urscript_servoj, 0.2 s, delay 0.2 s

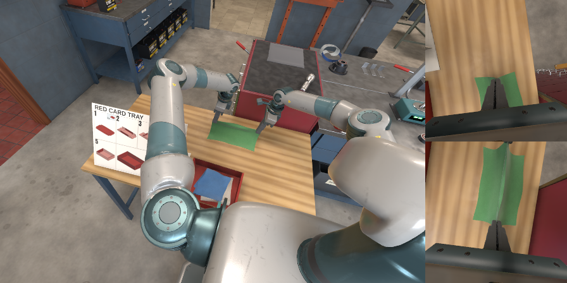R joints 92 0 -117 55 -67 60 -43, 737 67 880, 4 17 -98, 100 3 4, 2. L joints 98 30 -123 74 96 -69 -46, 730 310 880, 3 18 -98, 100 2 4, 2. Torso joints 728. Base. Camera -31 163 1650, 62 12 -78, 29 -95 8
servoj([1.6115, -0.0060, -2.0430, 0.9563, -1.1623, 1.0551, -0.7461]) # right
rq_move(251) # right
servoj([1.7041, 0.5186, -2.1512, 1.2841, 1.6750, -1.2044, -0.8111]) # left
rq_move(251) # left
set_torso([0.728])
set_base([0.000, 0.000, 0.0000])

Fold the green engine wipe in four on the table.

servoj([1.7504, 0.1211, -2.0805, 1.1933, -1.1968, 0.9845, -0.6632]) # right
rq_move(252) # right
servoj([1.7998, 0.5060, -2.1336, 1.4113, 1.6388, -1.2292, -0.6641]) # left
rq_move(249) # left
set_torso([0.727])
